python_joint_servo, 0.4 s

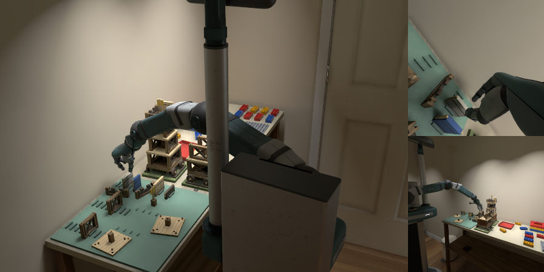R joints -79 67 53 20 -24, 206 764 97, 26 6 -96, -14 99 2, 9, tips 15 30 124, 15 64 126, 7 43 74. Torso joints 676. Base. Camera -818 -299 931, 75 50 -44, 55 -84 -3
arm.servo_j([-1.381, 1.162, 0.922, 0.347, -0.417])
arm.gripper.move(0.009)
arm.move_thumb(0.015, 0.030, 0.124)
arm.move_index(0.015, 0.064, 0.126)
arm.move_middle(0.007, 0.043, 0.074)
torso.move(0.676)
base.move(0.000, 0.000, 0.000)

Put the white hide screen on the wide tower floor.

arm.servo_j([-1.382, 1.177, 0.917, 0.335, -0.414])
arm.move_thumb(0.015, 0.029, 0.124)
arm.move_index(0.015, 0.064, 0.125)
arm.move_middle(0.006, 0.043, 0.074)
